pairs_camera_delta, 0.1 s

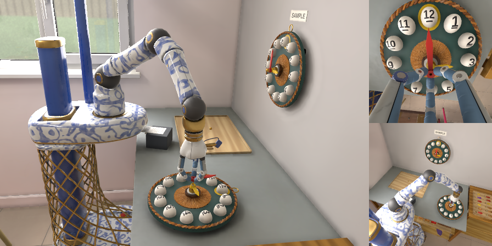R 30 186 979, 0 92 39, -22 38 -90, 13, tips 0 -14 147, 13 8 147, -12 7 146. Base. Camera 660, 3 -92 -38

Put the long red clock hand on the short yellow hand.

position x=+0 y=+8 z=+3 rotation rx=+0.0 ry=+0.3 rz=+0.1 grip=-13 thumb thumb_x=+0 thumb_y=+6 thumb_z=-3 index index_x=-9 index_y=-5 index_z=-4 middle middle_x=+7 middle_y=-4 middle_z=-4 | base forward=+0 left=+0 turn_left=+0.0
